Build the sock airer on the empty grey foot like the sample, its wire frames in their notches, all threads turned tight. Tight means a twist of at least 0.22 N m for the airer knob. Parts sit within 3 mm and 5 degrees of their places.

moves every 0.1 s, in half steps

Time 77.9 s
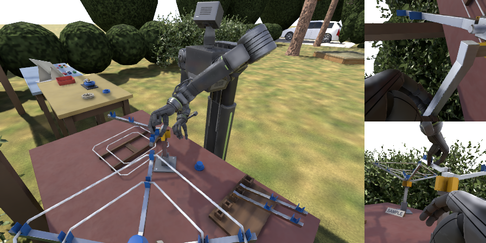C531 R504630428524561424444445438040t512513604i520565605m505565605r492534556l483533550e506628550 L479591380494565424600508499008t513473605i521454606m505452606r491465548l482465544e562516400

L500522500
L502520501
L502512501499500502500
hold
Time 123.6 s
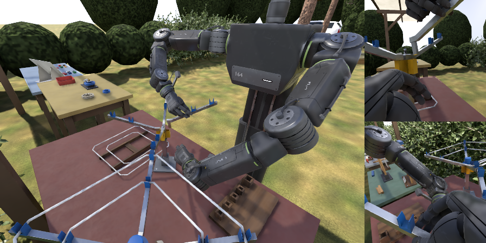C531 R508583407575566497490507401008t513527605i520547605m505548605r491536548l482535543e479522498 L509623389521565573572540444040t512487605i520434605m505435605r491466555l482467550e569556337

hold
hold
hold
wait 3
R505498498
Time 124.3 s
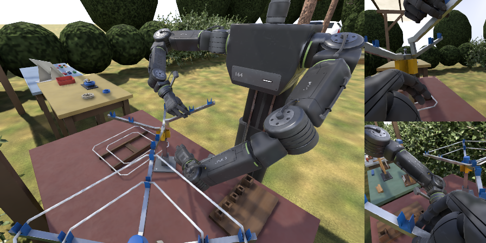C531 R507583407575566498491508401008t513527605i520547605m505548605r491536548l482535543e479522498 L509623389521565573572540444040t512487605i520434605m505435605r491466555l482467550e569556337

Rt501509497m500498499
hold
hold
R504504502497496503500
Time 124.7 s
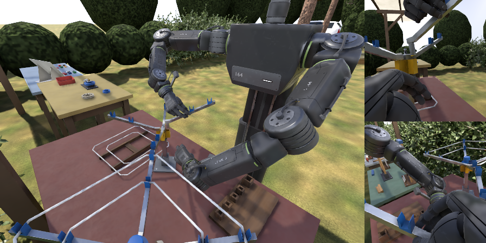C531 R508583407575566498491508401008t512527604i520547605m505549605r491536548l482535543e479522498 L509623389521565573572540444040t512487605i520434605m505435605r491466555l482467550e569556337

R506506502493492506500
R507508505491492507500
R507506503491492507500
R506504502
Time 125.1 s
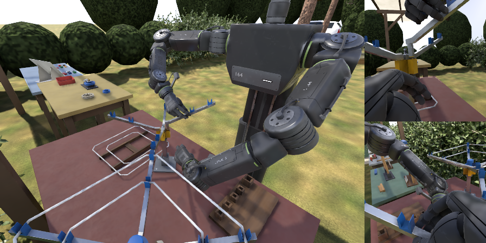C531 R508584407573568498495503400008t512527604i520547605m505549605r491536548l482535543e479523498 L509623389521565573572540444040t512487605i520434605m505435605r491466555l482467550e569556337

hold
hold
hold
R503498499502502501500
R503498499504504502500
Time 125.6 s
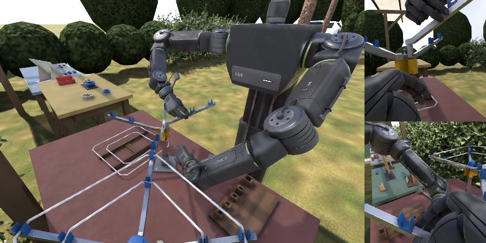C531 R508585407573569498496502400008t512527604i520547605m505549605r491536548l482535543e479523498 L509623389521565573572540444040t512487605i520434605m505435605r491466555l482467550e569556337

R504498500506506502500
R504498502
R504498502504502502500
hold
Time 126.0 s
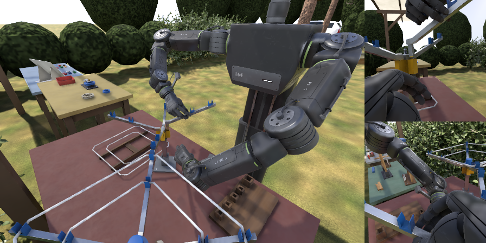C531 R508585407572569498493505400008t512527604i520547605m505549605r491536548l482535543e479522498 L509623389521565573572540444040t512487605i520434605m505435605r491466555l482467550e569556337

hold
hold
R504504500500502500500
R504510500498502499500
R504514500
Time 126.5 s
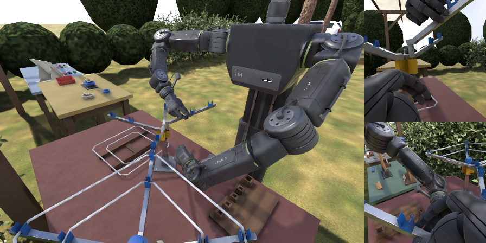C531 R508585407572569498493505400008t512527604i520547605m505549605r491536548l482535543e479523498 L509623389521565573572540444040t512487605i520434605m505435605r491466555l482467550e569556337

R504514502
R504514502
R504514500
R504510500e499508497
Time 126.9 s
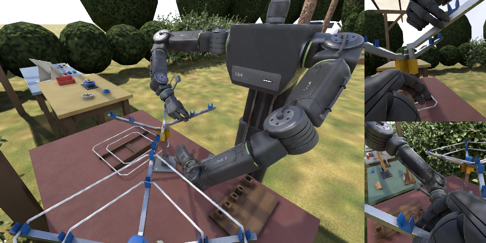C531 R508588407572569497492504400008t512527604i520547605m505549605r491536548l482535543e478524497 L509623389521565573572540444040t512487605i520434605m505435605r491466555l482467550e569556337

Re500510496
hold
hold
hold
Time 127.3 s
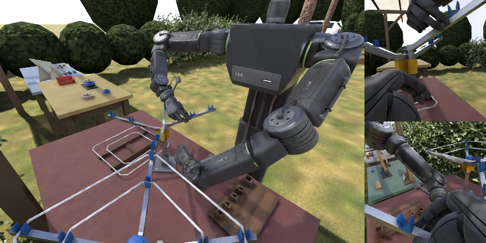C531 R508589407572569497492504400008t512527604i520547605m505549605r491536548l482535543e478525497 L509623389521565573572540444040t512487605i520434605m505435605r491466555l482467550e569556337

hold
hold
hold
hold
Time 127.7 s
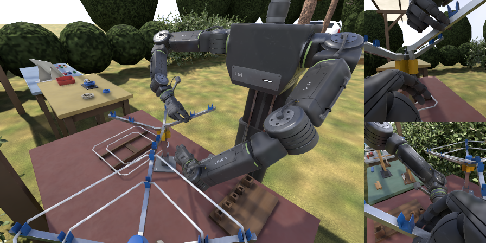C531 R508589407572569497492504400008t512527604i520547605m505549605r491536548l482535543e478525497 L509623389521565573572540444040t512487605i520434605m505435605r491466555l482467550e569556337

hold
hold
hold
hold
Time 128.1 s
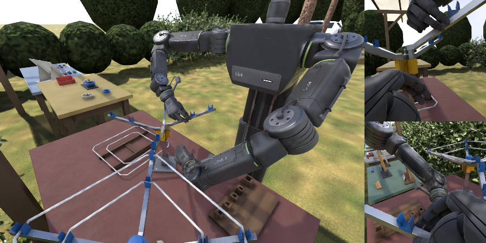C531 R508589407572569497492504400008t512527604i520547605m505549605r491536548l482535543e479525497 L509623389521565573572540444040t512487605i520434605m505435605r491466555l482467550e569556337

Rt503508498i498493498m500497499
hold
hold
hold
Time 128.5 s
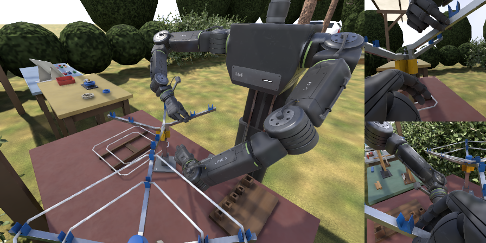C531 R508589407572569497492504400008t513527604i520547606m505548605r491536548l482535543e478525497 L509623389521565573572540444040t512487605i520434605m505435605r491466555l482467550e569556337

R503506499501500498500
R503516499
R504522500
R506524500
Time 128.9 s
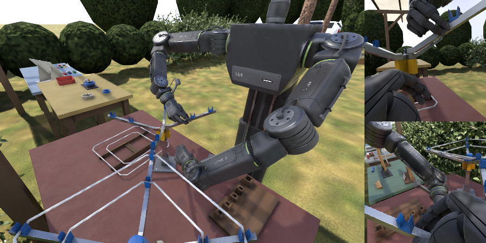C531 R509592407573568498493505400008t513527604i520547606m505548605r491536548l482535543e478526496 L509623389521565573572540444040t512487605i520434605m505435605r491466555l482467550e569556337

R506524500
R506520500
R506514500
hold
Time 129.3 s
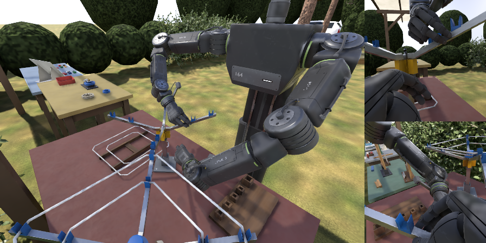C531 R509595407573568498493504400008t513527604i520547606m505548605r491536548l482535543e477527495 L509623389521565573572540444040t512487605i520434605m505435605r491466555l482467550e569556337

hold
hold
R502498501
Rt501507498i499495498m500498499
Rt500502500i500498500m500499500
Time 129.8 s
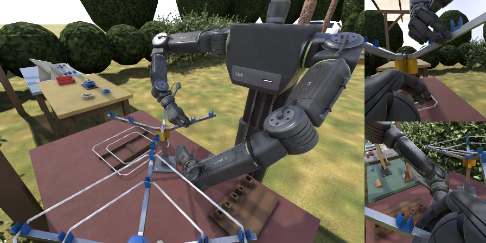C531 R509595407573569498493504400008t512527604i520547606m505548605r491536548l482535543e477527495 L509623389521565573572540444040t512487605i520434605m505435605r491466555l482467550e569556337

Rt500499500i500501500m500501500
Rt500499500i500501500
R503498499t501498500i500502500m500502500
Rt501498500i500503500m500503500
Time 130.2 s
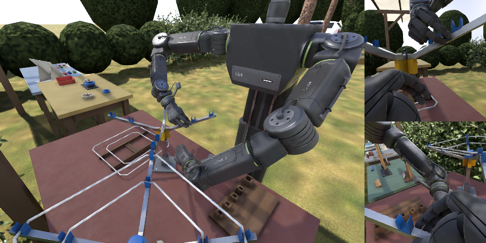C531 R509595407573569498492504400012t512524605i520549606m505550606r491536548l482535543e477527495 L509623389521565573572540444040t512487605i520434605m505435605r491466555l482467550e569556337

Rt501495500i500507500m500507500r500499501l500499501
Rt500490500i500514500m500512500r500498503
Rt500485500i500517500m500516500r500499502l501498503
Rt500488500i500514499m500513500r500498503l501498503
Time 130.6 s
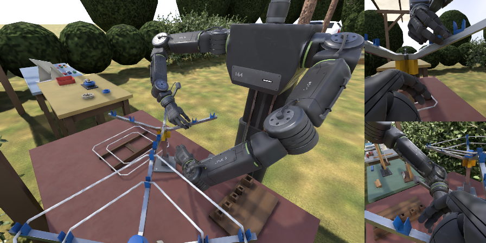C531 R509595407573569498492504400038t513513605i520563606m505564606r491534550l482534545e477527495 L509623389521565573572540444040t512487605i520434605m505435605r491466555l482467550e569556337

Rt500494500r500500505l500499505
hold
hold
hold
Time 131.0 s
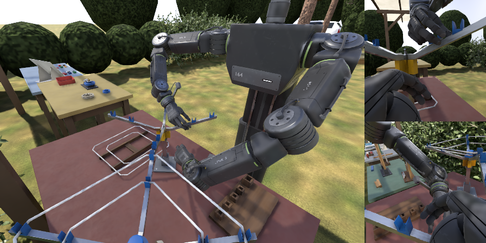C531 R509595407573569498493505400046t513510605i520569605m505569606r491534555l482533549e477527495 L509623389521565573572540444040t512487605i520434605m505435605r491466555l482467550e569556337

Rl501500501
hold
R502498501
hold
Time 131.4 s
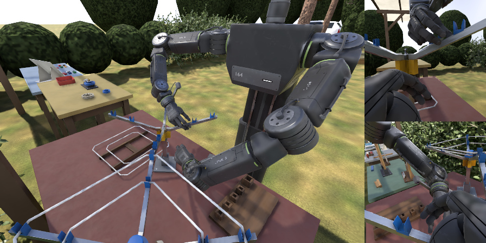C531 R509595407573569498493505400046t513510605i520569605m505569606r491534555l482533550e477527495 L509623389521565573572540444040t512487605i520434605m505435605r491466555l482467550e569556337

R500496500 L503498499500498500500
R491486501 L504496491502492501500
R478474502 L503496482506484502500
R467464501 L502494468508474506500
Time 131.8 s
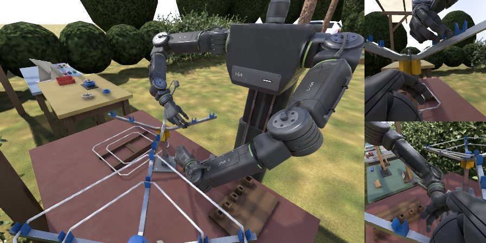C531 R506593407573569498492504400046t513510605i520569605m505569606r491534555l482533550e478526496 L509622388517564575575542449040t512487605i520434605m505435605r491466555l482467550e571556335

R462458502502500501500 L502492460510468506500
R470452514503502503500 L502490453511462509500
R483450530505504509500 L502490453513460510500
R503454551508506516500 L502490453513460510500
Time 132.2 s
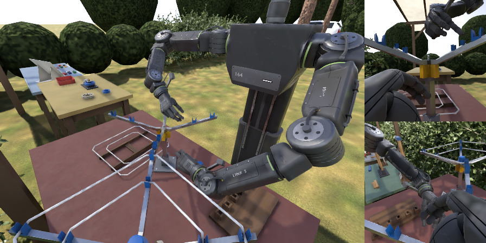C531 R501585410571571498491506401046t513510605i520569605m505569606r491534555l482533550e480524500 L507621380496558581582548469040t512487605i520434605m505435605r491466555l482467550e580559329

R517464568512510524500 L502490458512462507500
R529488577514512530500 L502492464510470506500
R534518575517512533500 L502494475507478505500
R535556567516512535500 L502498486505488504500
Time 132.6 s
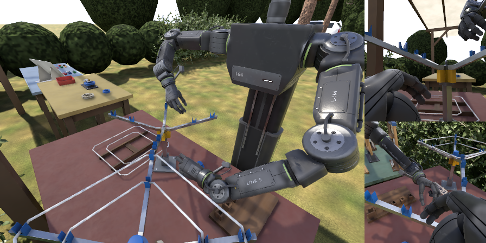C531 R505584423557582500482512402046t513510605i520569605m505569606r491534555l482533550e491523515 L507619374480554582584552486040t512487605i520434605m505435605r491466555l482467550e589562327

R535586556515512537500
R532608543511512537500
R531618530507510535500
R530622517504508532500
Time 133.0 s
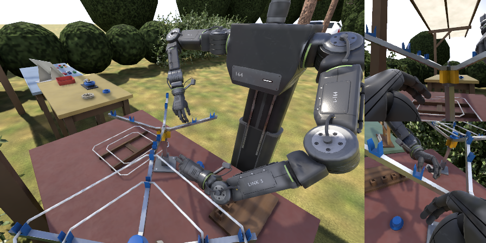C531 R509603430539592502472514405046t513510605i520569605m505569606r491534555l482533550e494523517 L507619374479553582584553488040t512487605i520434605m505435605r491466555l482467550e590563327

R530620506501506529500
R530620491499506528500e438560414
R532620474497508529500
R538616451495510528500
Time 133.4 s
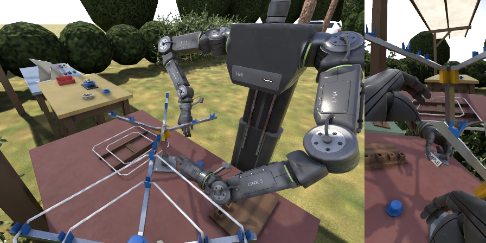C531 R514625429525597502467510406046t513510605i520569605m505569606r491534555l482533550e484532505 L507619374479553582584553487040t512487605i520434605m505435605r491466555l482467550e590563327

R542606431494512530500
R546586411494514530500e491632375
R547568398498514532500e505626368
R542544405500512526500e513600380
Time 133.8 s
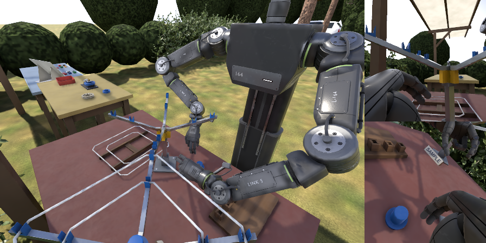C531 R521640414508600498459502409046t513510605i520569605m505569606r491534555l482533550e481553485 L507620374479553582584553487040t512487605i520434605m505435605r491466555l482467550e590563327

R535526421502508520500
R525512445503506514500
R517506464
R508504480502502505500
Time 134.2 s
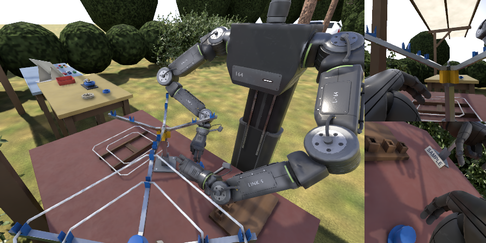C531 R525643404501600500456500410046t513510605i520569605m505569606r491534555l482533550e484564471 L507619374479553582584553487040t512487605i520434605m505435605r491466555l482467550e590563327

hold
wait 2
R502498501
hold
Re506508516
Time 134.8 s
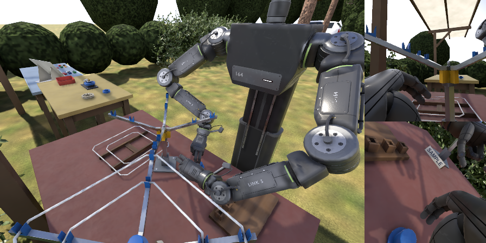C531 R525643404500600500456500410046t513510605i520569605m505569606r491534555l482533550e484565469 L507619374479553582584553487040t512487605i520434605m505435605r491466555l482467550e590563327

Re520518536
Re532528552
Re539530557
Re543530557
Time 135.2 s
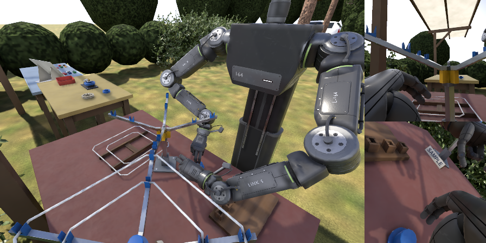C531 R525643404500600501456501410046t513510605i520569605m505569606r491534555l482533550e489569477 L507619374479553582584553487040t512487605i520434605m505435605r491466555l482467550e590563327

Re539526547
hold
hold
hold
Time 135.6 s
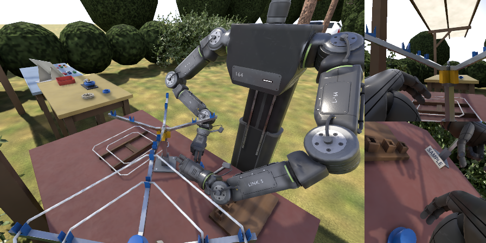C531 R525643404500600501456501410046t513510605i520569605m505569606r491534555l482533550e494572482 L507619374479553582584553487040t512487605i520434605m505435605r491466555l482467550e590563327

hold
R502518501498498499500
R504536502497494501500
R504548502
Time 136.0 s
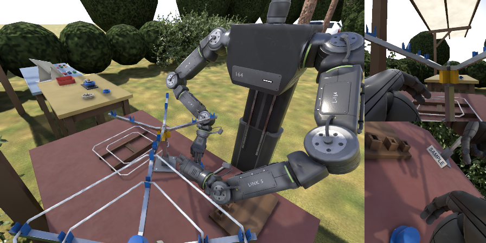C531 R525647404500600500457500410046t513510605i520569605m505569606r491534555l482533550e494573482 L507619374479553582584553487040t512487605i520434605m505435605r491466555l482467550e590563327

R503546499499494502500
R503540499
R502532501
R502520501
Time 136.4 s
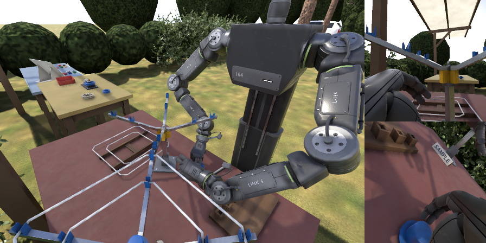C531 R525653404500600500459500409046t513510605i520569605m505569606r491534555l482533550e497575481 L507619374479553582584553487040t512487605i520434605m505435605r491466555l482467550e590563327

hold
R502502501
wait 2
Rt500505500i500495500m500495500
hold
